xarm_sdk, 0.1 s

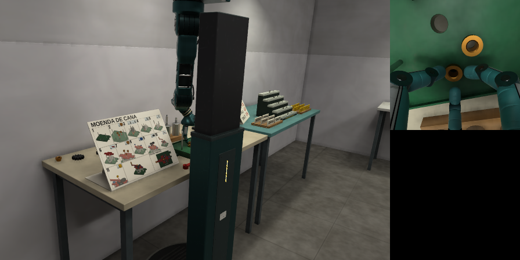R 303 -281 50, 0 0 -100, 64 77 0, 32, tips 0 -24 151, 21 12 151, -21 12 151. Base. Camera -820 953 576, 63 -73 -27, -74 -67 4
arm.set_servo_cartesian([303.3, -280.8, 49.7, -179.8, -0.2, 140.2])
arm.set_gripper_position(182)
arm.move_thumb(0.0, -24.3, 151.2)
arm.move_index(20.8, 12.0, 151.2)
arm.move_middle(-20.8, 12.0, 151.3)
base.move(0.0, 0.0, 0.0)

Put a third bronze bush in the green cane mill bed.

arm.set_servo_cartesian([317.5, -256.7, 79.0, -179.4, 0.4, 144.9])
arm.set_gripper_position(245)
arm.move_thumb(0.0, -29.6, 151.7)
arm.move_index(25.8, 14.9, 151.8)
arm.move_middle(-26.1, 15.0, 151.6)
base.move(-0.1, 0.0, 0.0)
